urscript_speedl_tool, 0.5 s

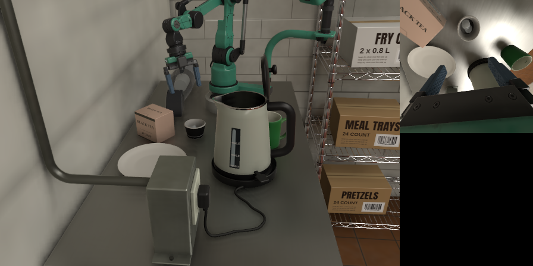R -59 388 1035, 18 97 -19, 92 -10 37, 76. Camera 574, -2 47 88, 100 4 0

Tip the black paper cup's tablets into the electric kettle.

speedl(in_tool([0.057, 0.012, 0.099, -0.13, -0.16, -0.65]), a=5)
rq_move(0)
